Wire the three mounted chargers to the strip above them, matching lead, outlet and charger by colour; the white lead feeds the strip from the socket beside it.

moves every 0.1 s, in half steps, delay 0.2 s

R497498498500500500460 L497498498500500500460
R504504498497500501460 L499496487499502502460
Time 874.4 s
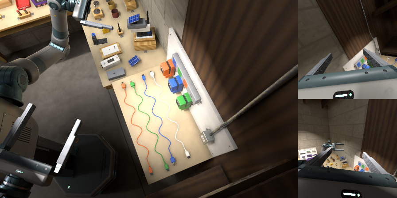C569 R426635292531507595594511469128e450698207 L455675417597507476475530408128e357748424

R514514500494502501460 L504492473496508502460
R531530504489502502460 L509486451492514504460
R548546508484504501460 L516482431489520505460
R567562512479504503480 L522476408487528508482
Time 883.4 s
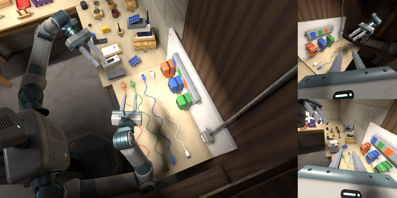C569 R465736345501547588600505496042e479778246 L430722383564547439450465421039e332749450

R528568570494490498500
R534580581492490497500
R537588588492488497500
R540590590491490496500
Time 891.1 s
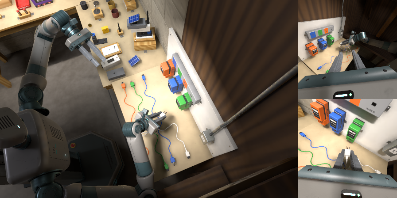C569 R508785328559568543566489426024e479779225 L430722383564547439450465421039e332749450

R572488377511532498500
R571488379513532499500
R572490380514532497500
R580490390512530496500
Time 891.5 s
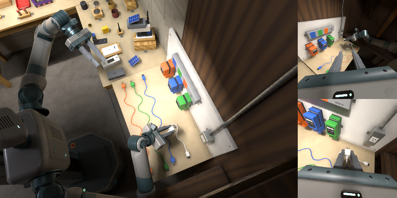C569 R519783310566565537554493416024e477780212 L430722383564547439450465421039e332749450

R588492407509528497500
R590494446507520497500
R586500481
R573502506
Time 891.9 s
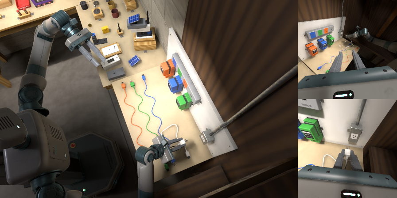C569 R535782291573562529537499407024e473780198 L430722382564547439450465421039e332749450

R558500515
R537500513 L497498498
R520498506
R508498503
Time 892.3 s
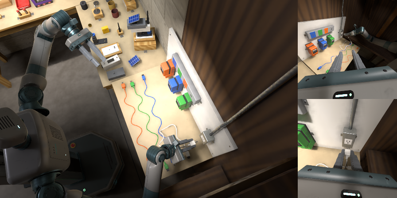C569 R545783292574562528536500407024e474779200 L430722383564547439450465421039e332749450

hold
hold
hold
hold
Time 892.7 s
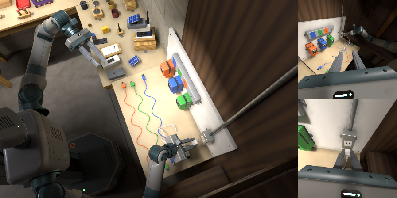C569 R547783293574561528536500407024e475779202 L430722383564547439450465421039e332749450

hold
R501496498
R504498501502500501500
R508498503
R509498504
R511498502
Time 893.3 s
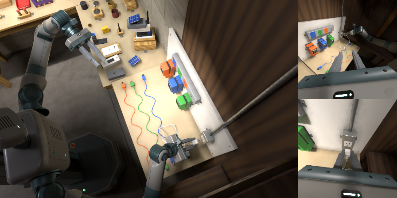C569 R548783294574562528536500407024e475779202 L430722383564547439450465421039e331749450

R511498502
R511498502
R512498503
R512498503
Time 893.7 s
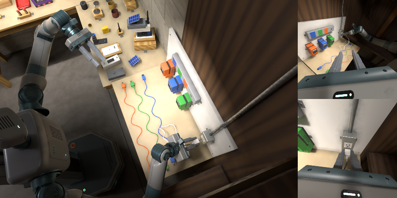C569 R550783295573562528536500407024e476779204 L430722383564547439450465421039e332749450

R513498502
R511498502
R511498502
R513498502
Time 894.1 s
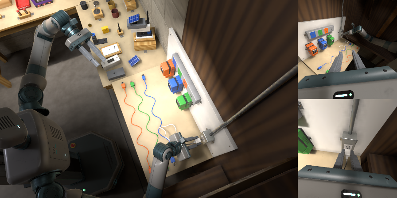C569 R552783295573562528536500407024e476778205 L430722383564547439450465421039e332749450

R515498503
R515498503
R517498504
R517498504
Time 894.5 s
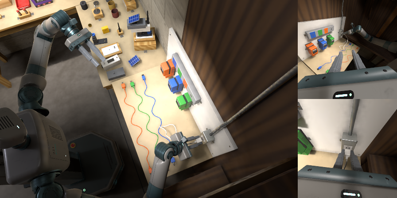C569 R553783296573562528536500407024e477778206 L429722383564547439450465421039e332749450

R519498504
R523498506
R524498507
R525498505
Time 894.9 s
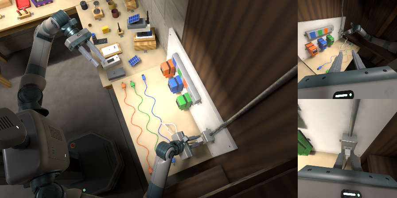C569 R554782296572563528536500407024e477777207 L429722382564547439450465421039e332749450

hold
hold
hold
hold
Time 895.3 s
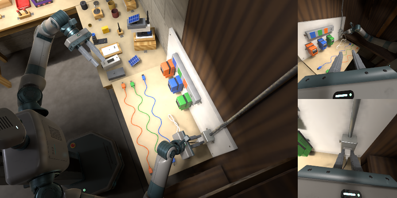C569 R555782297572563528536500407024e477777208 L429722382564547439450465421039e332749450

R506498499501500496500
R495498494501500498500
R492498494
R492498494
hold
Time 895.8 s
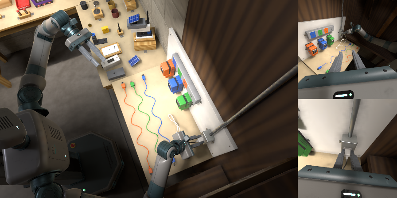C569 R555782297572563528535500407024e477777208 L430722383564547439450465421039e332749450

R493498495500500500500
hold
hold
R495498497499500502511
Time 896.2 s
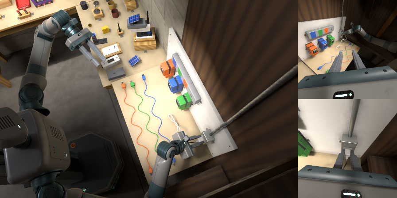C569 R555782297573562528536500407024e477777207 L430722383564547439450465421039e331749450

R497498498
hold
R498498496
R488494492
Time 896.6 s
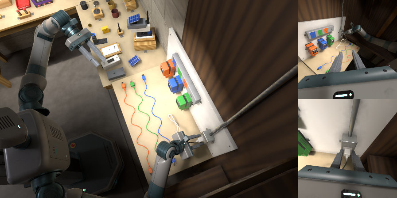C569 R555782296573563528535500406035e477777207 L430722383564547439450465421039e331749450

R476486489
R459476482
R444468476500498500500e496488471
R422464469500492500500e491486453
